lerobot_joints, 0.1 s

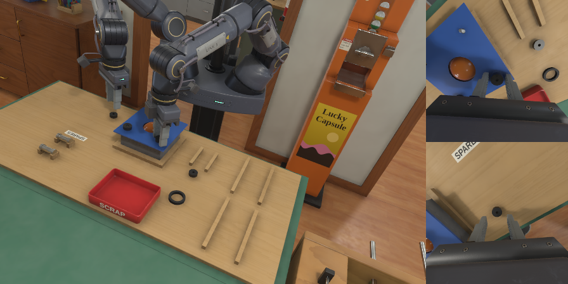R joints 44 38 53 107 -57 65 -102, 438 -259 74, 0 0 -100, -66 -75 0, 40. L joints -30 66 -6 51 -13 73 -18, 582 -60 92, 0 0 -100, 77 64 0, 34. Torso joints 537. Base. Camera 1283 116 634, -81 -3 -59, -17 97 18
{"right_j1.pos": 43.6, "right_j2.pos": 37.8, "right_j3.pos": 53.4, "right_j4.pos": 107.2, "right_j5.pos": -57.0, "right_j6.pos": 65.2, "right_j7.pos": -101.7, "right_grip.pos": 36, "left_j1.pos": -30.3, "left_j2.pos": 66.4, "left_j3.pos": -5.9, "left_j4.pos": 50.8, "left_j5.pos": -13.0, "left_j6.pos": 72.6, "left_j7.pos": -17.7, "left_grip.pos": 31, "t1.pos": 537.2, "forward.pos": 0.0, "left.pos": 0.0, "turn_left.pos": 0.0}

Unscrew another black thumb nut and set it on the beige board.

{"right_j1.pos": 43.6, "right_j2.pos": 37.8, "right_j3.pos": 53.3, "right_j4.pos": 107.2, "right_j5.pos": -57.1, "right_j6.pos": 65.2, "right_j7.pos": -101.7, "right_grip.pos": 36, "left_j1.pos": -27.9, "left_j2.pos": 66.4, "left_j3.pos": -0.2, "left_j4.pos": 50.7, "left_j5.pos": -18.3, "left_j6.pos": 73.3, "left_j7.pos": -44.9, "left_grip.pos": 31, "t1.pos": 537.2, "forward.pos": 0.0, "left.pos": 0.0, "turn_left.pos": 0.0}
